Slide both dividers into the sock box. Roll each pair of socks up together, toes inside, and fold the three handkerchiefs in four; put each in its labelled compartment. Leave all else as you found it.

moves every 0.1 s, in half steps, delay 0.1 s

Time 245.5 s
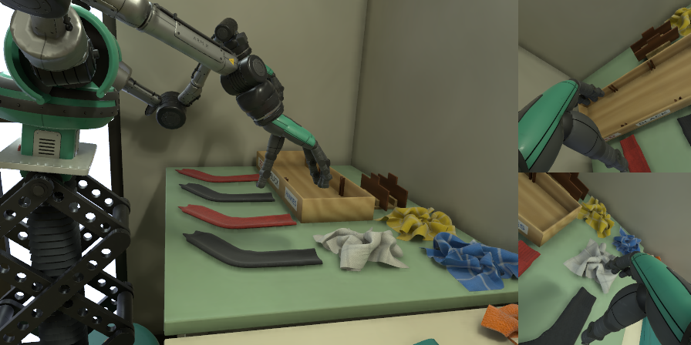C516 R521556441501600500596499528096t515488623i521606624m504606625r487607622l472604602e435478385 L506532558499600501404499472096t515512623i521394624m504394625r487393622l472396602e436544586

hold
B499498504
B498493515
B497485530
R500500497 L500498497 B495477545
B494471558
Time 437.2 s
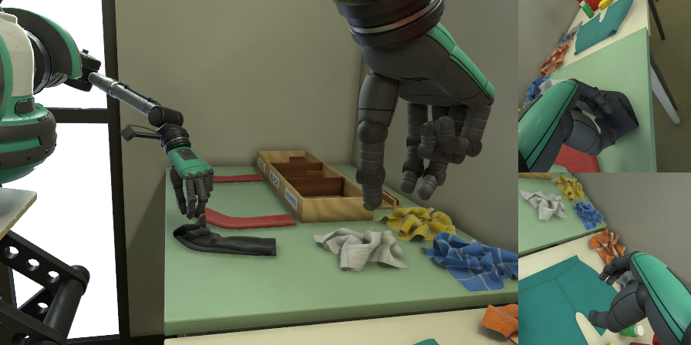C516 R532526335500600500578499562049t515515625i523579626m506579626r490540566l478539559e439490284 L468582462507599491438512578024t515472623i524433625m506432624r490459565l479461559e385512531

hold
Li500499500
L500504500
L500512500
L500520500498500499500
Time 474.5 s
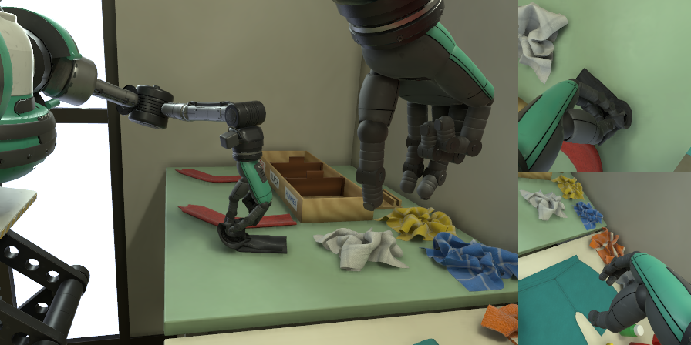C516 R532526335500600500578500562049t515515625i523579626m506579626r490540566l478539559e439490284 L493583450447584515419445522000t520456623i531445626m505451623r490457556l478458551e438533509

L516502495506496522500
L515502496506496519500
L517504497504496518500
L515506496505498516500
L515508496505498516500
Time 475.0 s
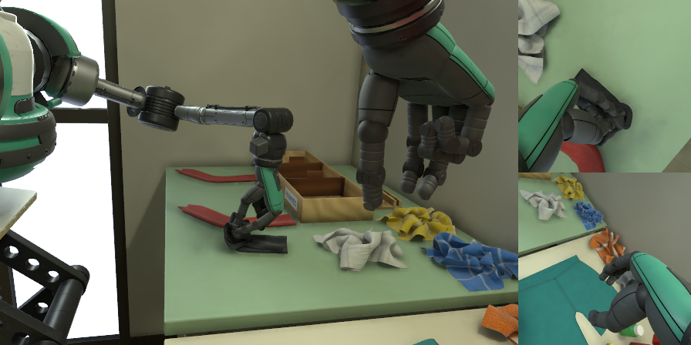C516 R532526335500600500578500562049t515515625i523579626m506579626r490540566l478539559e439490284 L497583449433572516430431517000t520457623i530445626m505451623r490457556l478458551e446533500

L512508497504496515500
L514508498504496515500
L512506497504498515500
L508504496503498510500
hold
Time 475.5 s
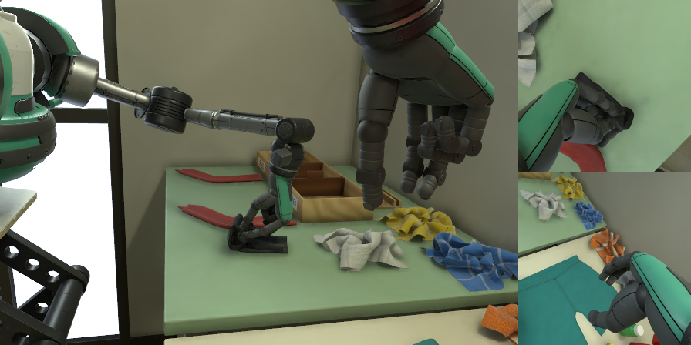C516 R532526335500600500578500562049t515515625i523579626m506579626r490540566l478539559e439490284 L500585448423562517440421513000t520457623i530445626m505451622r490457556l478458551e452532491

hold
L499498502
hold
hold
L507502498500498500500
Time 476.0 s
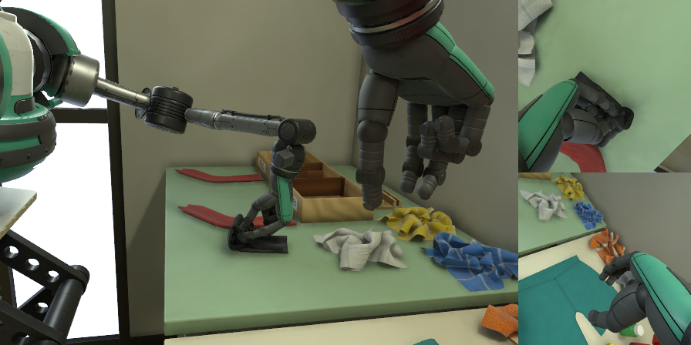C516 R532526335500600500578500562049t515515625i523579626m506579626r490540566l478539559e439490284 L500585448423561516440421512000t520457623i530445626m505451622r490457556l478458551e453532490

L511502498499496502500
L516502499500496503500
L516502499500496503500
L514506498500496500500
L513508500500496500500
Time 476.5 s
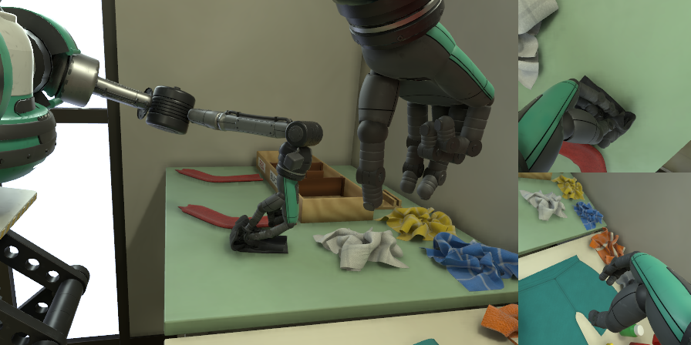C516 R532526335500600500578500562049t515515625i523579626m506579626r490540566l478539559e439490284 L503586448421560514441420511000t520457623i530445626m505451622r490457556l478458551e454532487

L512508501
L510508500500498500500
L506504499
L503502500
hold
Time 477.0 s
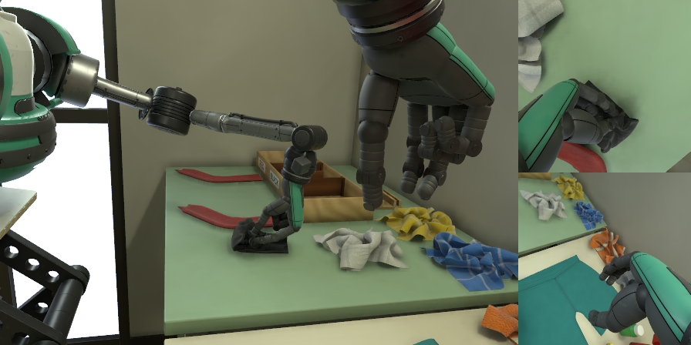C516 R532526335500600500578500562049t515515625i523579626m506579626r490540566l478539559e439490284 L505587448421560512441420510000t520457623i530445626m505451622r490457556l478458551e455532484

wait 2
L503500500499498494500t500470483i490517492m500510494r500500501l500500501
L508500499498498489500t498483492i491511495m500503498r500502503
L511500498498498486500t496502500i493500499m501493502r500502505l501501504
L510500500500498487500t497506501i496500500m502492503r500502508l501502505
L510500497498498486500t496512501i497497499m502488503e495496516
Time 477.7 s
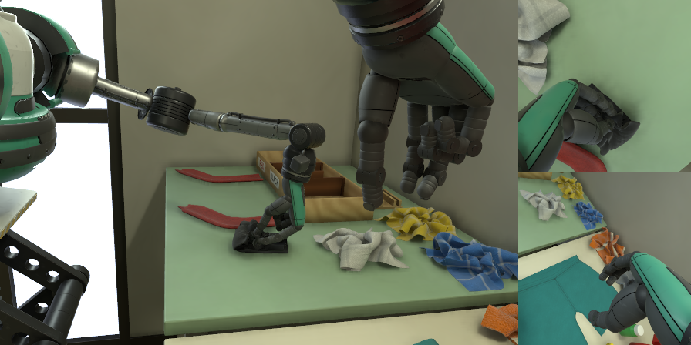C516 R532526335500600500578500562049t515515625i523579626m506579626r490540566l478539559e439490284 L507588447425565511436424510000t519457623i527442626m505450623r490459559l478458553e455532486

L510500500498498486500t496508501i498499499m502493502r500500504
L507500500497498483500t498508500i498495499m501492501r500500502l500500502
L503500500497498480500t500502500i500497500m500498500
L500498500498498476500t501502500i501496501m500498500l500500502
L500496500496498475500t501501500i501497501
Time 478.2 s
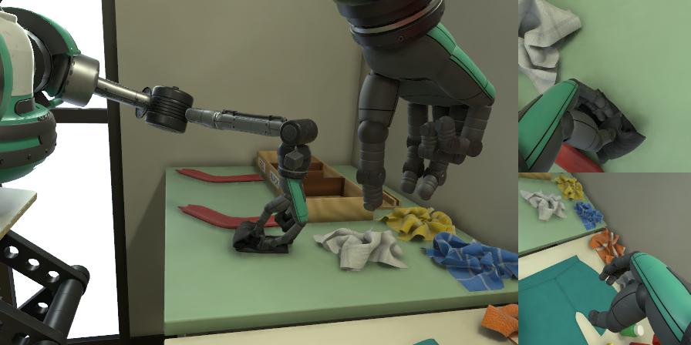C516 R532526335500600500578500562049t515515625i523579626m506579626r490540566l478539559e439490284 L509588447434575509426433509016t514469625i523439625m507437626r490460566l478460558e452532491

L500498500495498476500t500502500i500497500m500498500l500501501
L502500501497500478500
L503498500497500478500t500503500i500497500m500498500
L501498498496498475500t500502500i500498500
L500498500496498475500t500503500i500498500m500497500
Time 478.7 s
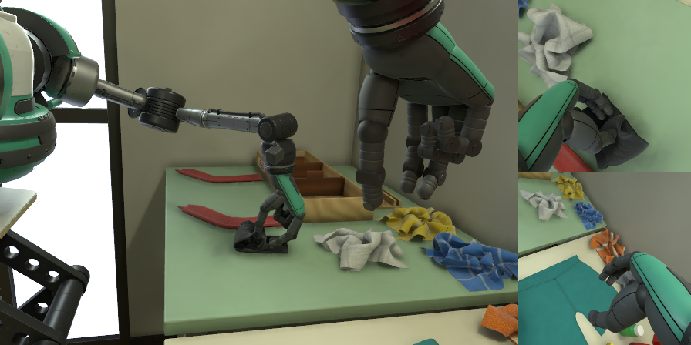C516 R532526335500600500578500562049t515515625i523579626m506579626r490540566l478539559e439490284 L510588447451587506414450510022t515472625i524435625m507435626r490460566l478461559e447534499

L500498500497498473500t500501500
L500498500497498473500t500502500i500497500m500497500
L500500500496498472500i500498500
L500498500496500472500t500503500i500497500m500498500
L500498500497500473500e473500527
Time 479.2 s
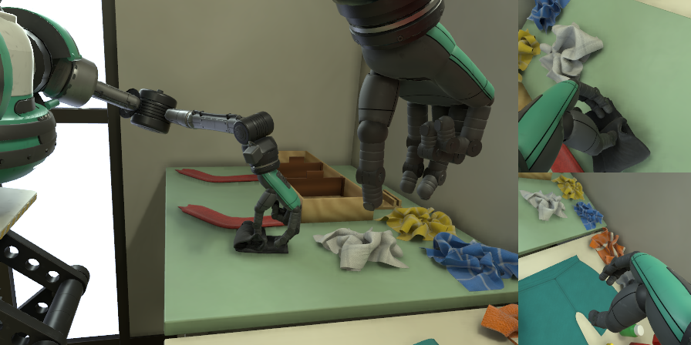C516 R532526335500600500578499562049t515515625i523579626m506579626r490540566l478539559e439490284 L511588447472596503404472510028t515475625i524431625m507431626r490460566l478461559e440535506

L500498500497500473500t501503500i500497500m500497500
L500500500496498475500
L499500502497498483500i500499500
L499500502
hold
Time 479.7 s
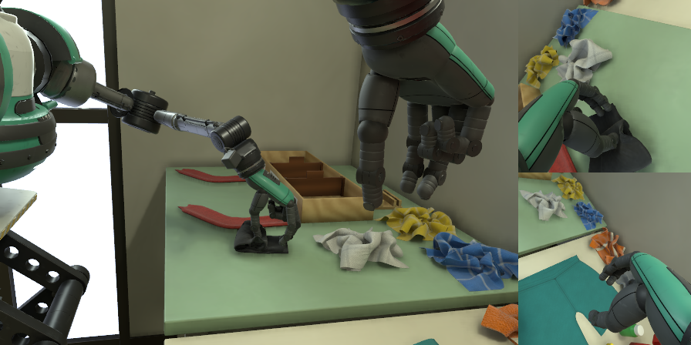C516 R532526335500600500578500562049t515515625i523579626m506579626r490540566l478539559e439490284 L512588447493600501401493509035t515478625i524428625m507428626r490460566l478461559e433536511

hold
L498486499i500501500m500501500
L496470499t500499500
L496460499
L493464502
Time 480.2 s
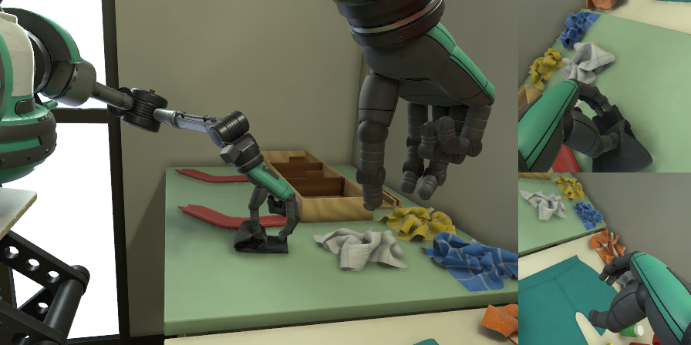C516 R532526335500600500578500562049t515515625i523579626m506579626r490540566l478539559e439490284 L512585447494600501401493509034t515478625i524429625m507429626r490460566l478461559e433536512

L481476506497500490500
L466488509497500480500t500501500i500499500
L454496511497500473500
L453496513497500473500
L453496513497498473500
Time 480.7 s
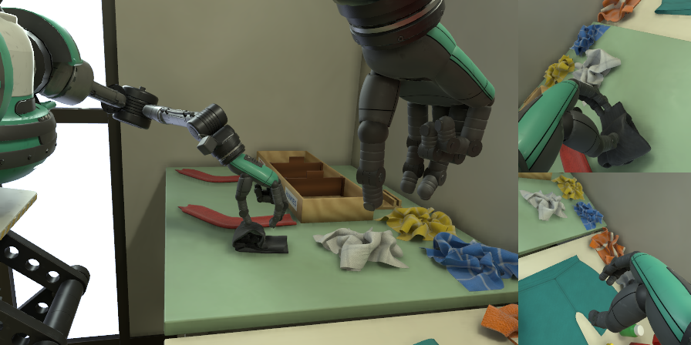C516 R532526335500600500578500562049t515515625i523579626m506579626r490540566l478539559e439490284 L505580448507600499401507509035t515478625i524428625m507429626r490460566l478461559e426535517

L456498510498498476500
L461504506499500484500
L468510503
L473514503
L474514501
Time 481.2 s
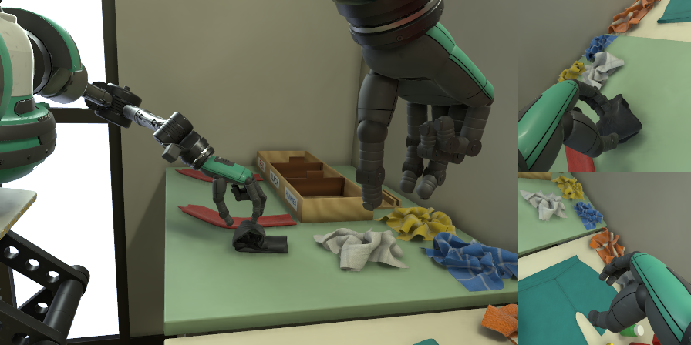C516 R532526335500600500578499562049t515515625i523579626m506579626r490540566l478539559e439490284 L496581450521598499403521509035t515478625i524428625m507429626r490460566l478461559e413535523

L483510503
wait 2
L500500500
hold
L500504500498500499500t500499500i500501500
L500510500
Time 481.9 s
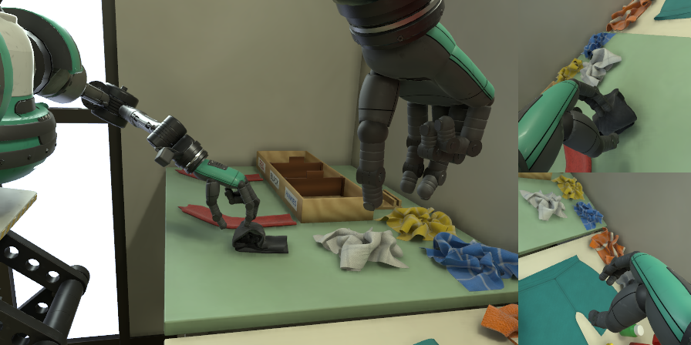C516 R532526335500600500578500562049t515515625i523579626m506579626r490540566l478539559e439490284 L494583451521598499403521509035t515478625i524428625m507429626r490460566l478461559e411535524

L500518500500500497500e497500500
L500518500500500497500
L500518500498500496500
L499520502
L500520500500500497500
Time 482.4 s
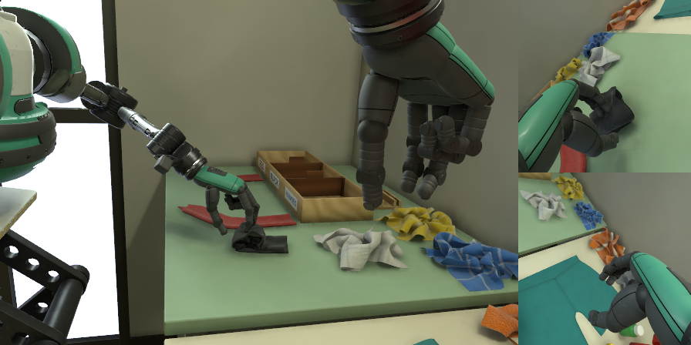C516 R532526335500600500578500562049t515515625i523579626m506579626r490540566l478539559e439490284 L494586450523597497403523508034t515478625i524429625m507429626r490460566l478461559e410535524

L500516500
L500514500m499500499
L500514500
L498512499
hold
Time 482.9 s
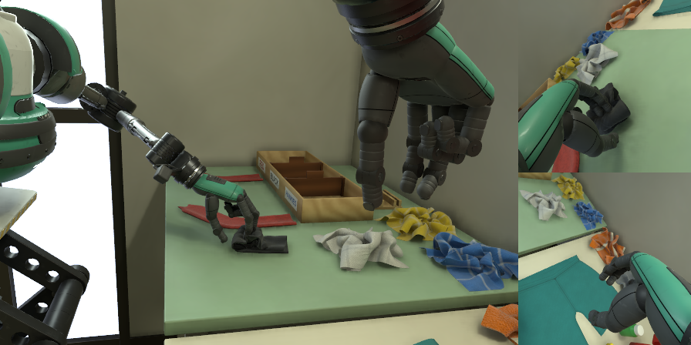C516 R532526335500600500578500562049t515515625i523579626m506579626r490540566l478539559e439490284 L494590451524597497403525508034t515478625i524429625m506429625r490460566l478461559e409537523

hold
hold
hold
Lm501501501
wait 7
Lm499500501
hold
hold
hold
hold
Lm501500500
L502504501t500497499i500501499m500502499
L503504500500498503500t500493499i500504500m500504499r500500499l501500499
L504502501t500496500i500504500m500504500r500499500l501500500
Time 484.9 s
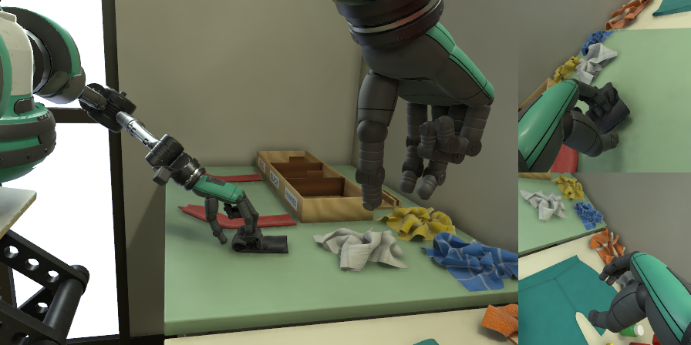C516 R532526335500600500578499562049t515515625i523579626m506579626r490540566l478539559e439490284 L494591451525597497404525508033t515477624i524429625m506429625r490460566l478461559e409537523

L506502499t500492499i499504500m500504499r500500499
L504502501t500501500i500501500m500501500r500500501l500500501
L504502501t500498500i500502500m500501500
L504502501t501489497i500507499m500506499r500500498l500500499
L506502499t502474491i498513496m500512496r500500497l500500497
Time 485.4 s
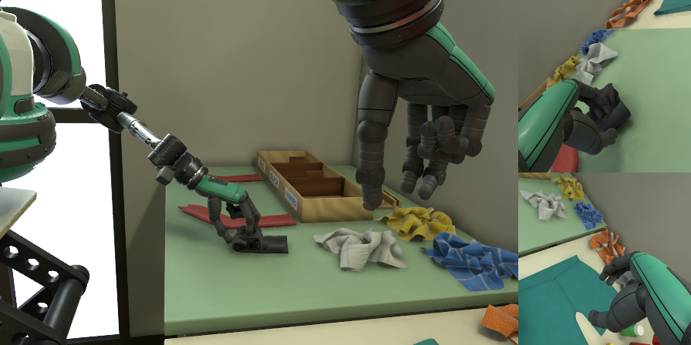C516 R532526335500600500578499562049t515515625i523579626m506579626r490540566l478539559e439490284 L495591450524597498403524507023t515471624i524433625m506433624r490460566l479461560e410538523

Lt503474489i498514495m499513495r500500497l501500497
L504502501t503475488i498515495m499514495r500500497l501499497
L504502501t503480490m499513495r500500497
L504504501t503480490i498515495r500500497l500500498
L504504501t503479489i498516494m500513494r500500497l500500498
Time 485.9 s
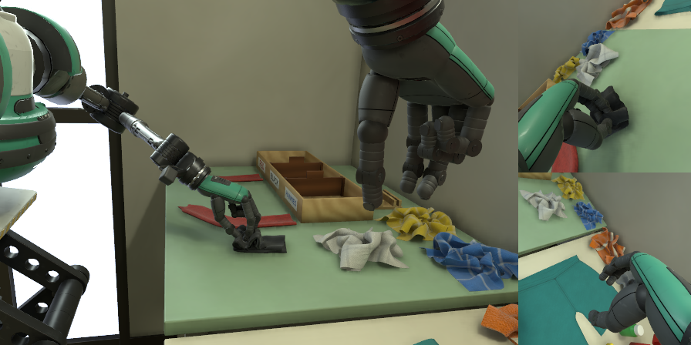C516 R532526335500600500578499562049t515515625i523579626m506579626r490540566l478539559e439490284 L496590450524597498403524508000t516455620i523440624m505441623r490460562l479460555e411538522

L504502501t503478489i498517494m500513495l500500498
L506502499m500513494r500499497l500499498
L506502499t503477488i497517493m500514494l500499498
Lt503476487i496518493m500514493
Lr499499499l500499499
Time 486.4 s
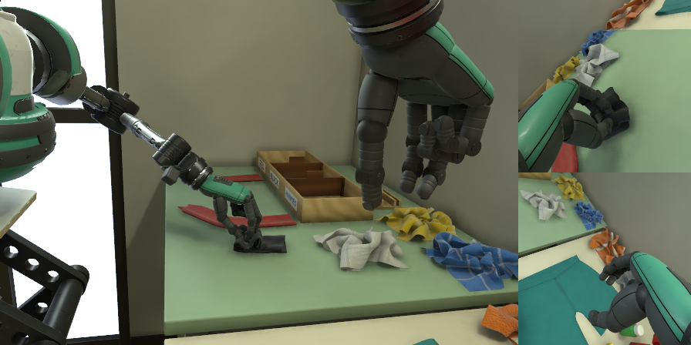C516 R532525335500600500578499562049t515515625i523579626m506579626r490540566l478539559e439490284 L497590450524597498403524507000t517455620i525441625m506443623r490459558l479459552e412538522

Lt502475487m498514493l500499499
Li496518492r500499499
Lt502474486m498515493r500498499
L502502501i496519492
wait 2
Lt502473485i495519492m497515492
hold
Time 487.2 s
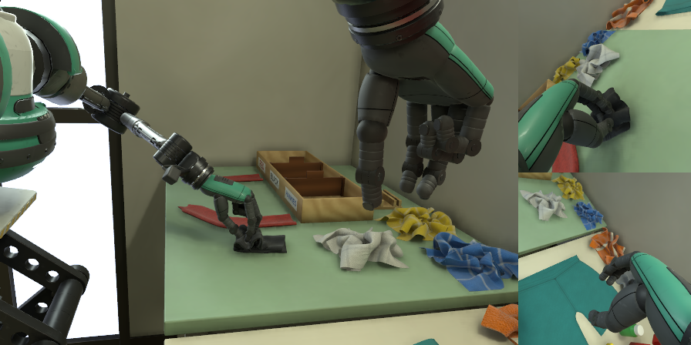C516 R532525335500600500578499562049t515515625i523579626m506579626r490540566l478539559e439490284 L498590450524597498403524507000t518455621i525442625m508444624r490457556l478458551e412538522

hold
Lm503511494
Lt502475486
hold
L506498499501500508500m502511494
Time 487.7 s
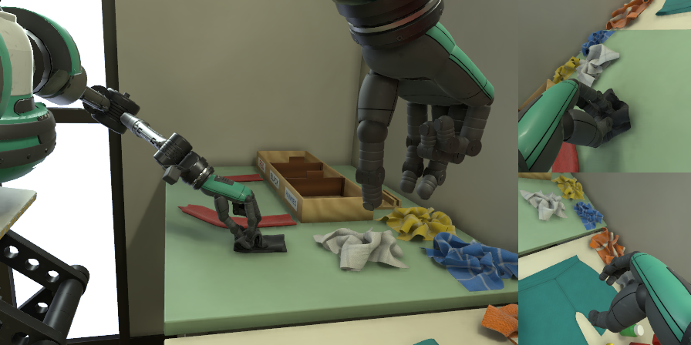C516 R532525335500600500578499562049t515515625i523579626m506579626r490540566l478539559e439490284 L498590450524597498403524507000t518453621i526442626m504448622r490457556l478458551e412538522

L511494498503500520500i494520492m501512494
L516490499503500527500t501474486
L516488499503500527500t499473485
L516486499503500527500m497513493
L516484499503502527500i491521491m497514492
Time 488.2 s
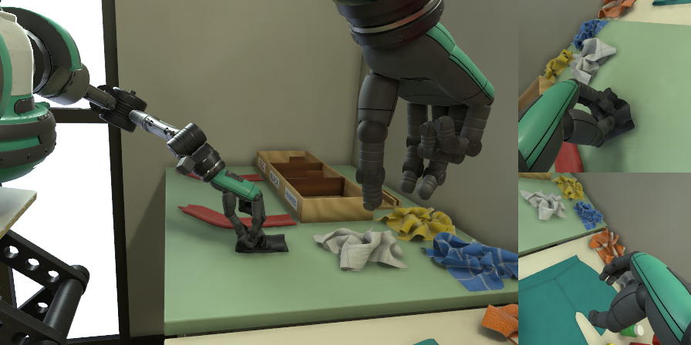C516 R532526335500600500578500562049t515515625i523579626m506579626r490540566l478539559e439490284 L499589450509600499401509507000t521454621i529442626m508447624r490457556l478458551e418537520

L517486500503500527500
L517488500503500527500t500473485
L518490499504500528500i489518492
L520488497504500528500i489519492
L520488497503500527500t500473484m500511494
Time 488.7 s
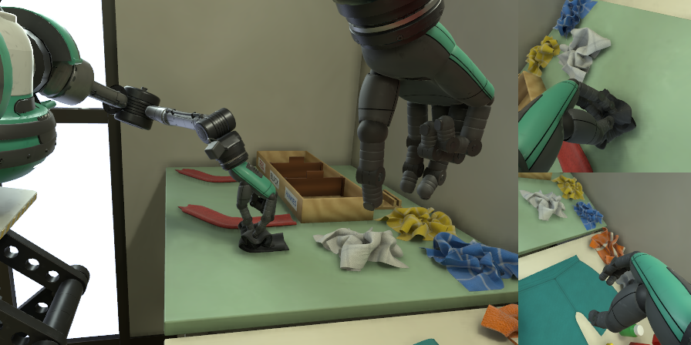C516 R532526335500600500578500562049t515515625i523579626m506579626r490540566l478539559e439490284 L503586450486599501401485508000t520452621i530443626m505451622r490457556l478458551e429535515

L517490497503500527500i491521491
L517492497503500527500
L520490497503500527500
L520492497503500527500t499472484
L517496497502500524500
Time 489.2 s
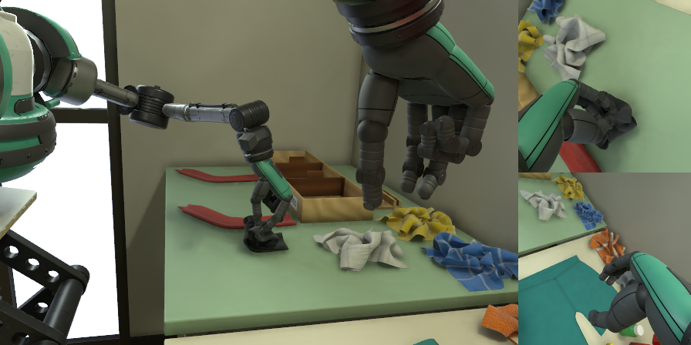C516 R532525335500600500578500562049t515515625i523579626m506579626r490540566l478539559e439490284 L506583450463593503408462507000t521453622i531443626m506451623r490457556l478458551e439533507

L517500497502500521500
L516502499502500521500
L516502499503500522500
L518502499503500522500
L518502499502500521500m499512493
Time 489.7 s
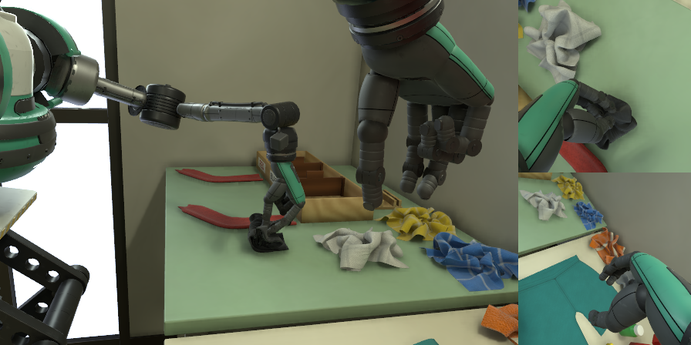C516 R532526335500600500578500562049t515515625i523579626m506579626r490540566l478539559e439490284 L510583449444583505417444507000t521452622i531443626m506451623r490457556l478458551e448531498

L518502499502500521500
L517502497503500520500
L517504497503500517500
L516506499503500517500
L514506501503500517500
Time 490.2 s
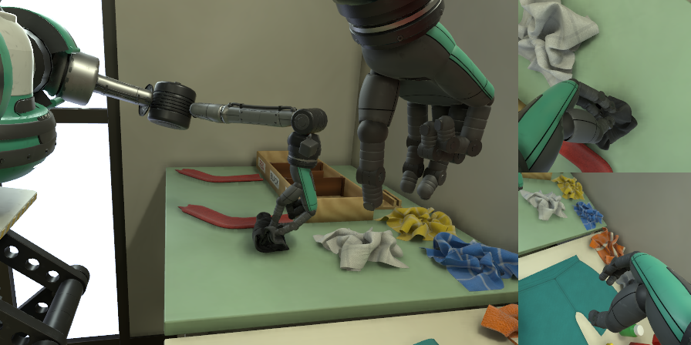C516 R532526335500600500578500562049t515515625i523579626m506579626r490540566l478539559e439490284 L514583449430572506429430506000t521453622i531443626m506452623r490457556l478458551e456529486

L514506498504500515500
L514506498502500514500
L508504499500500510500
hold
hold
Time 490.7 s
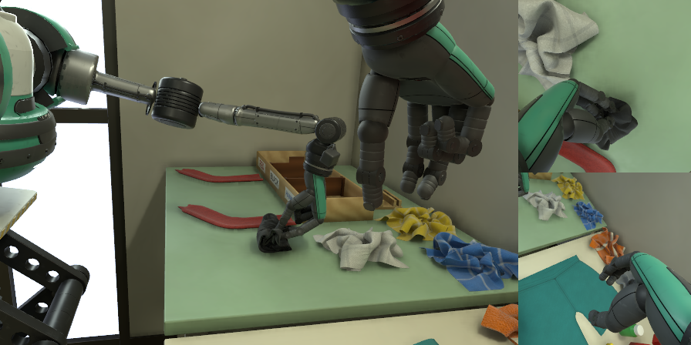C516 R532526334500600500578500562049t515515625i523579626m506579626r490540566l478539559e439490284 L517584448421561506439421505000t521453622i531443626m506452623r490457556l478458551e461526473

L506500499501502496500
L511502498500502493500
L514502498500502493500
L513502500500500493500
L511504498500500490500
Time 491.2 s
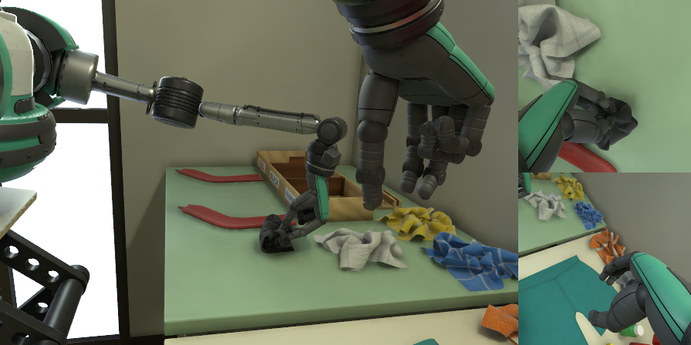C516 R532526335500600500578500562049t515515625i523579626m506579626r490540566l478539559e439490284 L519585448423564507436423505000t521453622i531443626m506452623r490457556l478458551e461526472

L510506500498500489500
L507506500498500489500
L508506499500500490500m499511493
L508504499498500489500t498480490i490517494m500506496r500501502l500501501
L511504498498500486500t495497498i491508497m500498500r500501504l501501503
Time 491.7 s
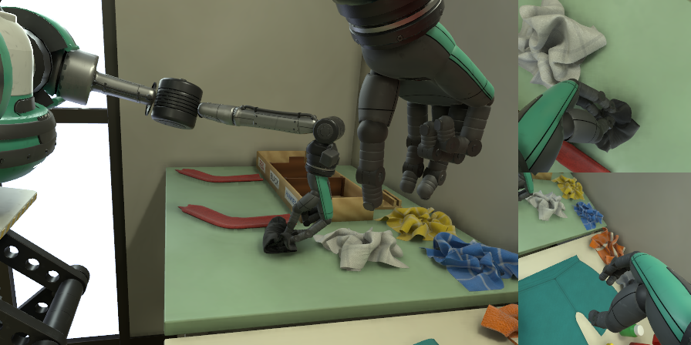C516 R532526335500600500578500562049t515515625i523579626m506579626r490540566l478539559e439490284 L521586448429570507430429506000t521453622i531443626m506452623r490457556l478458551e460527475

L512502501498500486500t494511502i494500499m500490502r500503507l501503506e493500527
L512500501499500484500i495503499m500492503r500502507l501502507
L510498500499500484500t493516502i496499498m500487503r500501505
L508500499499498484500t495510501i498498499m500494501
L506500499499500482500t499507501i500495500m500495500r500500502l500500501
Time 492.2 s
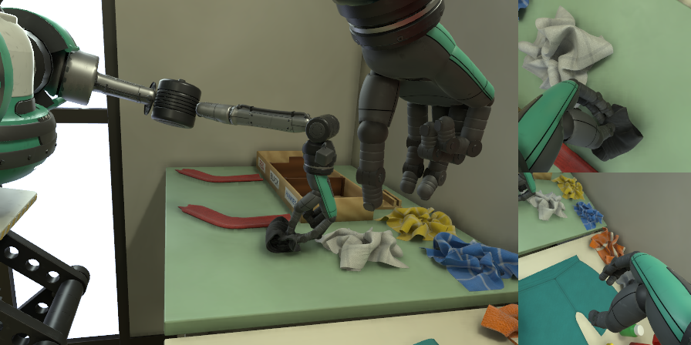C516 R532526335500600500578500562049t515515625i523579626m506579626r490540566l478539559e439490284 L525587448439579506422438507007t516464624i524443626m506442625r490460564l479461558e458527481

L506498499498500476500t501502500
L503498500497500473500t501501500i501496500m500497500
L502498501497500473500i500497500
L500498500496500475500t500502500i500496500m500497500
L502498501496500475500
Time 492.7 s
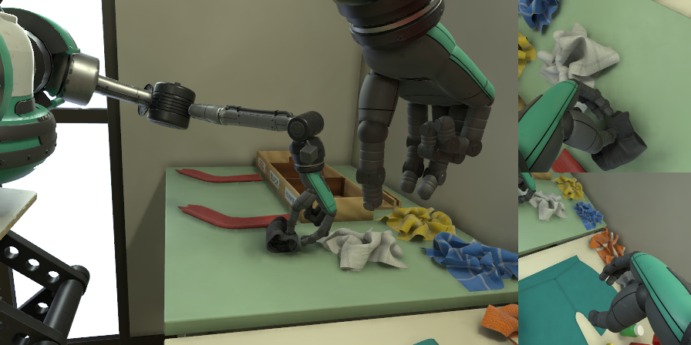C516 R532526335500600500578499562049t515515625i523579626m506579626r490540566l478539559e439490284 L527587448455589505411455507020t515471624i524437625m506436625r490460566l479461559e454530490

L500498500496500472500t500504500i500496500m500497500
L500498500497500470500t500502500i500498500
L500498500497500470500t500504500i500497500m500497500
L500500500497500470500t500502500
L498500499497500470500t500504500i500496500m500496500
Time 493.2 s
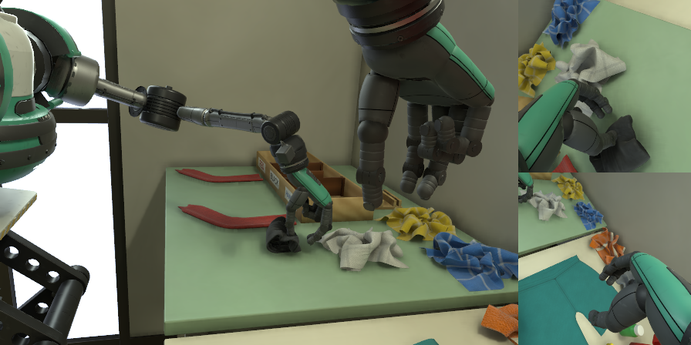C516 R532526335500600500578499562049t515515625i523579626m506579626r490540566l478539559e439490284 L528587447478598503403478508028t515474624i524432625m506432625r490460566l479461559e447533499

L498498499497500473500e471506529
L498498499499500482500m500498500
Lt501501500
L499502502
hold
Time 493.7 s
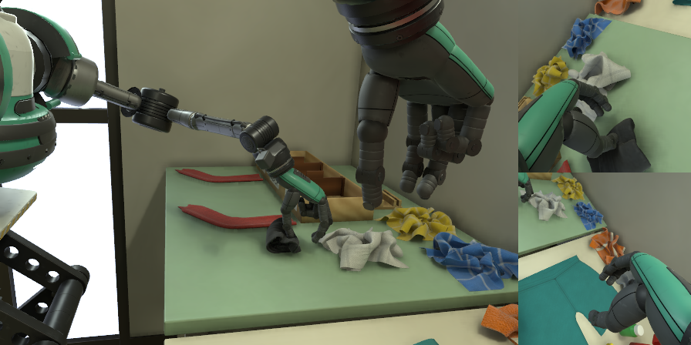C516 R532525335500600500578499562049t515515625i523579626m506579626r490540566l478539559e439490284 L529587447497600501400497508035t515478624i524428625m506428625r490460566l479461559e442534505

hold
hold
L498486499t500503500i500498500m500498500
L497470500t500504500i500497500m500497500
L497460500t500506500i500496500m500496500
L494464501t500502500i500498500m500498500
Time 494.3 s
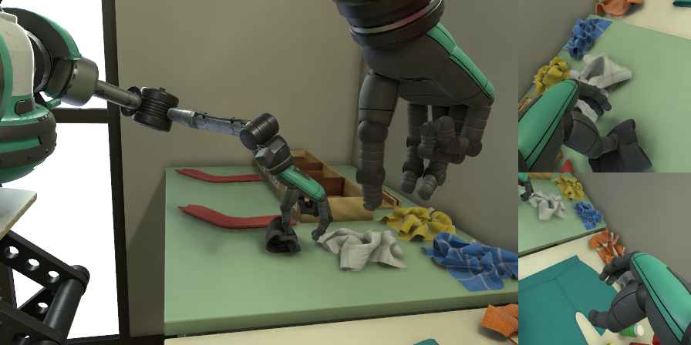C516 R532526335500600500578500562049t515515625i523579626m506579626r490540566l478539559e439490284 L528585447497600501400496508039t515480624i524426625m506426625r490460566l479461559e441534505

L492476501t500504500i500495500m500495500
L488490503498500499500t500501500i500498500m500497500
L485498504t500505500i500494500m500494500
L484500505t500502500i500498500m500498500
L485498504498500499500t500506500i500494500m500495500
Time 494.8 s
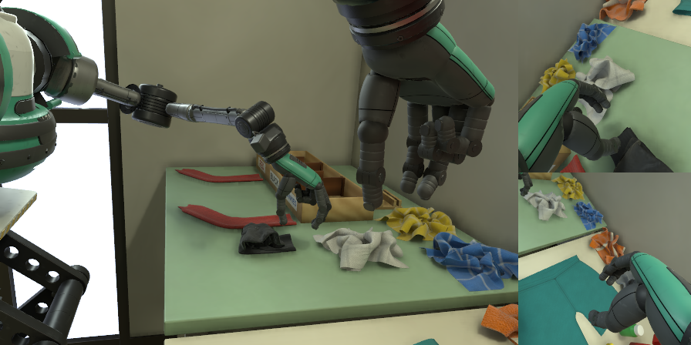C516 R532526335500600500578500562049t515515625i523579626m506579626r490540566l478539559e439490284 L526580448497600501400497508049t515485624i524421625m506420625r490460566l479461559e440532507

L485500504t500502500i500498500m500499500
L485500504t500507500i500494500m500494500
L485500504t500502500i500498500m500498500
L485498504500500497500t500507500i500494500m500493500
L485500504t500502500i500498500m500498500
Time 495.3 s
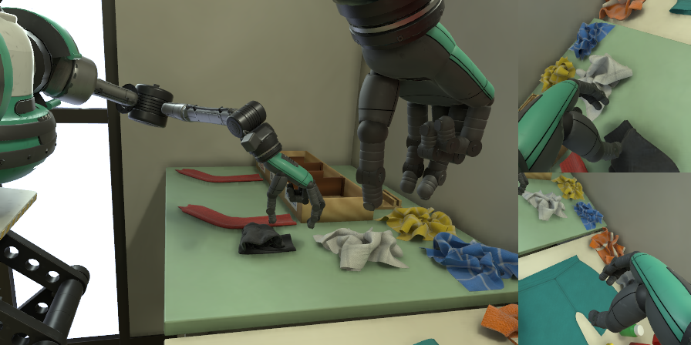C516 R532526335500600500578500562049t515515625i523579626m506579626r490540566l478539559e439490284 L522580449498600500400498508063t515492624i524414625m506414625r490460566l479461559e437532510

L485500504t500507500i500493500m500493500
L485500504t500503500i500498500m500498500
L489504502t500506500i500494500m500494500
L494512501t500503500i500497500m500497500
L500516500t500505500i500495500m500495500
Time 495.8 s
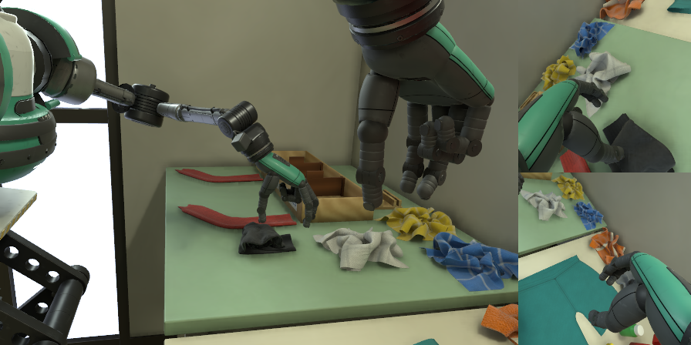C516 R532526335500600500578500562049t515515625i523579626m506579626r490540566l478539559e439490284 L519580450499600500400499508076t515499625i524408626m506408626r490460566l479461559e434533512

L500516500e499498502
hold
hold
hold
hold
hold
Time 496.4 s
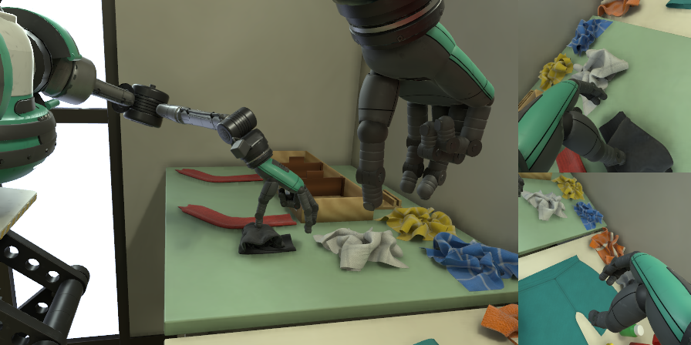C516 R532526335500600500578500562049t515515625i523579626m506579626r490540566l478539559e439490284 L519583450499600500400499508086t515504625i524403626m506403626r490460566l479461559e434533512

L500484500t500498500i500501500m500501500
L500468500t500493501i500503501m500503500r500500498l500500499
L500458500t500499500i500501500m500501500r500499500l501500500
L498462499t500493501i500504500m500504500r500500499l500500499
L490476500500498497500t500501499i500499499m500502499r500500501l500500501
L480490500500496493500t500499500i500503500m500504500
